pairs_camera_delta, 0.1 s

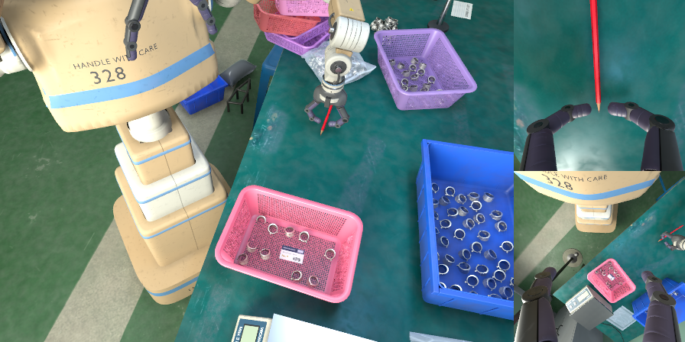R -143 -225 626, 0 59 81, 87 -40 29, 126, tips 0 -74 146, 0 74 147. L 204 -141 1110, 0 59 80, 93 28 -21, 21, tips 0 20 130, 0 -19 130. Camera 837, 0 -59 -81

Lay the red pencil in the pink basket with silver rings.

R: position x=+0 y=+0 z=+0 | L: position x=+0 y=+1 z=+2 grip=+1 thumb thumb_x=+0 thumb_y=+0 thumb_z=+0 index index_x=+0 index_y=+0 index_z=+0
